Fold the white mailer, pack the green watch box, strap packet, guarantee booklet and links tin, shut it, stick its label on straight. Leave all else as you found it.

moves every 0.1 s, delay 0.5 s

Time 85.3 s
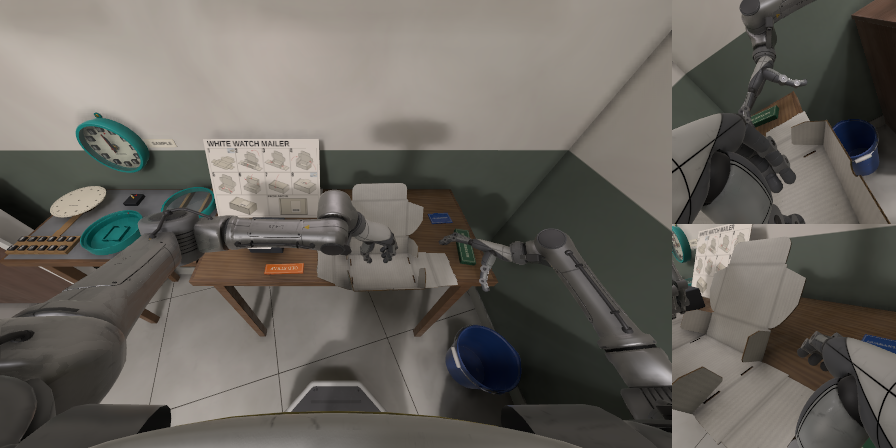C549 R599661344442577473458500591104t506461615i525643612m506643612r488643608e632616248 L529643344505600498402504481030t515473634i524427636m506427635r488425631e416594323 E500549

hold
R488499504500498500500 L499505499t500502500i500497500m500497500r500498500
R479499507500496500500 L499511499
R482499506 L499514499t499505500i500495500m500495500r500495500
L500513499t500502500i500498500m500498500r500499500
L500512498t499504500i500496500m500496500r500496500
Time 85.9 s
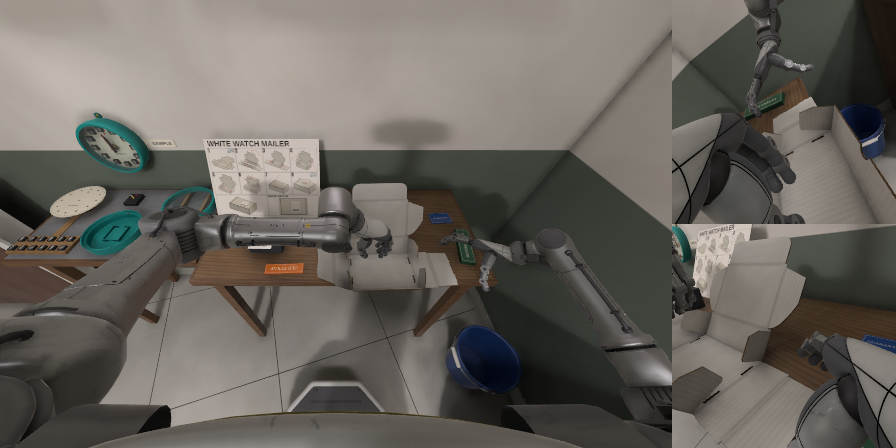C549 R598660344442577473458500591104t506461615i525643612m506643612r488643608e632616248 L528643345502600500402502479030t515473634i524427636m506427635r488425631e416594323 E500549

L500512498t500501500i500499500m500499500r500499500
L500513498t499505500i500495500m500495500r500495500
L500513499t500501500i500499500m500499500r500499500
L500513499t499504500i500496500m500496500r500496500
L500513499t500501500i500499500m500499500r500499500
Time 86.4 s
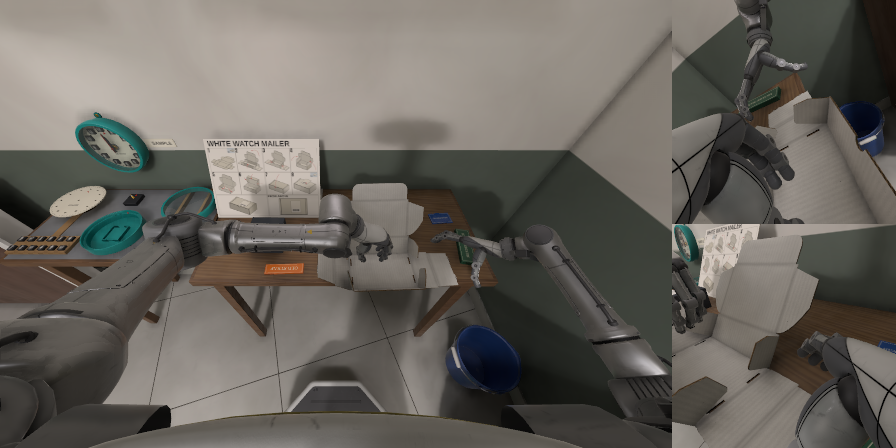C549 R593660346443577471455500589104t506461615i525643612m506643612r488643608e631617252 L529649345502600500402502479038t514476634i525422636m506422635r488422631e417597321 E500549

L500513499t499505500i500495500m500495500r500495500
L500513499t500501500i500499500m500499500r500499500
L500513499t499504500i500496500m500496500r500496500
L500513499t500501500i500499500m500499500r500499500
L499512499t499505500i500496500m500496500r500495500
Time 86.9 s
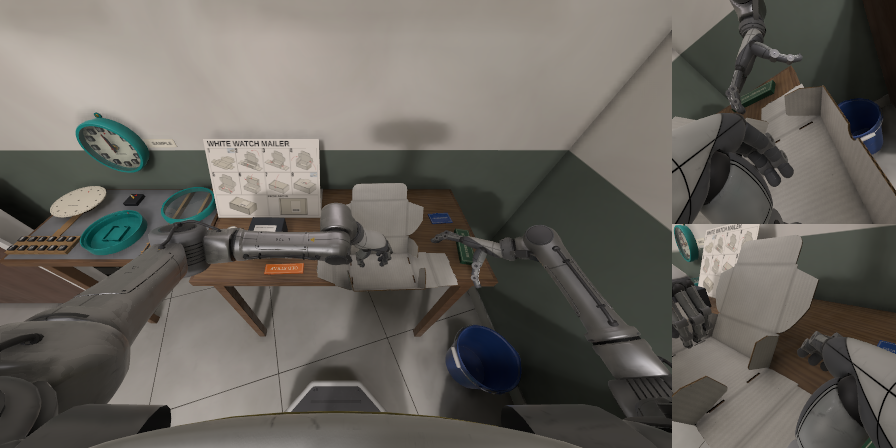C549 R593660346443577471455500589104t506461615i525643612m506643612r488643608e631617252 L529657345502600500402502480047t513481634i525418636m506417635r488417631e418602319 E500549

L499511499t499507500i500493500m500493500r500493500
L499510499t499508500i500492500m500493500r500492500
L500508499t499505500i500495500
L499506499
L498505499
